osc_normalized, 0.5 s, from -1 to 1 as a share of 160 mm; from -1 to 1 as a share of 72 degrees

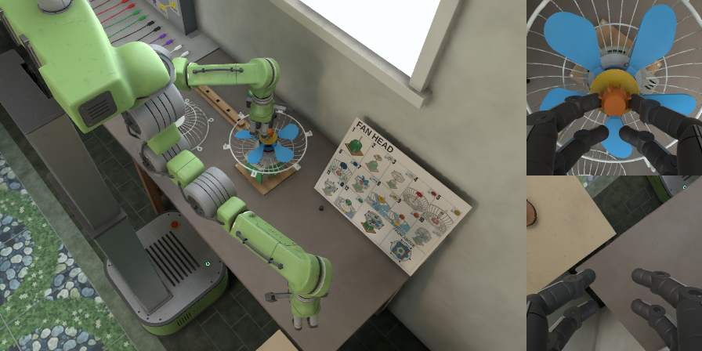R 122 -670 207, 0 1 -100, 56 83 1, 36, tips 19 -26 147, 18 26 146, -18 26 147, -18 -26 147. L 421 -179 205, 0 0 -100, -83 -55 0, 23, tips 19 20 146, 18 -19 146, -18 -13 144, -18 13 144. Base. Camera -165 -854 1350, 35 40 -84, 75 -66 0

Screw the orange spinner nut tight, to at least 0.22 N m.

[0.000, 0.000, 0.000, 0.000, 0.000, 0.000, 0.43, 0.000, 0.000, 0.000, 0.000, 0.000, 0.000, 0.000, 0.000, 0.000, 0.000, 0.000, 0.000, 0.042, 0.013, 0.004, 0.001, 0.005, -0.326, 0.89, 0.000, 0.001, 0.004, 0.000, -0.012, 0.014, 0.000, -0.019, 0.014, 0.000, 0.020, 0.014, 0.000, 0.000, 0.000]
